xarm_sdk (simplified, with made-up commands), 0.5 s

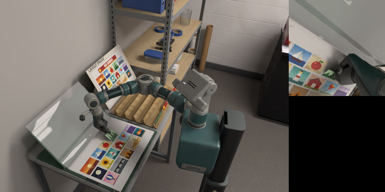R 519 -133 34, -77 13 -62, 58 -25 -77, 0, tips 15 41 124, 17 52 125, 6 44 66, -10 41 60, -22 40 54. Base. Camera 117 784 1084, 16 -77 -62, -97 -23 3
arm.set_servo_cartesian([518.9, -132.8, 33.7, -128.9, 6.4, 75.0])
arm.set_gripper_position(0)
arm.move_thumb(14.9, 40.7, 124.3)
arm.move_index(16.5, 52.1, 125.3)
arm.move_middle(6.5, 43.7, 66.5)
arm.move_ring(-9.5, 41.1, 59.9)
arm.move_little(-21.5, 40.4, 54.3)
base.move(0.0, 0.0, 0.0)

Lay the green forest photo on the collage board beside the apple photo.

arm.set_servo_cartesian([518.8, -132.8, 32.1, -128.9, 6.4, 75.1])
arm.move_thumb(14.6, 38.0, 124.5)
arm.move_index(16.5, 55.1, 125.6)
arm.move_middle(6.4, 43.7, 67.1)
arm.move_ring(-9.7, 41.1, 60.0)
arm.move_little(-21.0, 40.2, 54.5)
